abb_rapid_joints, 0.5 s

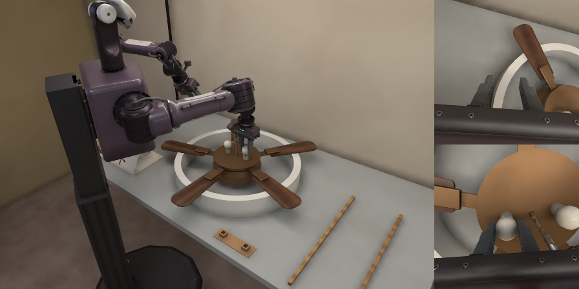R joints 95 6 -112 73 -71 11 134, 524 -9 153, 0 0 -100, -39 92 0, 34. L joints 137 81 -132 138 -75 -23 -5, 436 319 284, 53 13 -84, 48 -86 17, 41. Torso joints 739. Base. Camera -54 -1084 944, 33 78 -53, 91 -41 -4
T_ROB_R: MoveAbsJ [95.2,6.4,-111.7,72.9,-71.1,11.1,134.3], vmax, fine, tool0;
T_ROB_R: g_MoveTo 33.6;
T_ROB_L: MoveAbsJ [136.6,80.7,-131.7,138.2,-75.5,-23.1,-5.1], vmax, fine, tool0;
T_ROB_L: g_MoveTo 40.7;
Set_torso [739.4];
Set_base [0.0,0.0,0.0];

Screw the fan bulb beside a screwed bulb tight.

T_ROB_R: MoveAbsJ [92.6,7.3,-107.5,72.0,-74.3,7.9,164.9], vmax, fine, tool0;
T_ROB_R: g_MoveTo 29.8;
T_ROB_L: MoveAbsJ [136.8,80.7,-131.5,138.2,-75.7,-22.8,-5.0], vmax, fine, tool0;
Set_torso [738.6];
Set_base [0.1,-0.2,0.0];
